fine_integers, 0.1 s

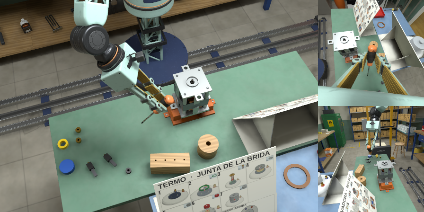R 911 -211 291, 26 51 -82, 92 -38 6, 33. Base. Camera 1534 -377 1286, -52 14 -85, 30 95 -3
91068,-21083,29149,-22734,-15570,-7515,3302,0,0,0

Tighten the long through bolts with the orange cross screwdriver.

88723,-17944,32612,-21667,-14162,-9190,57,4,14,-1
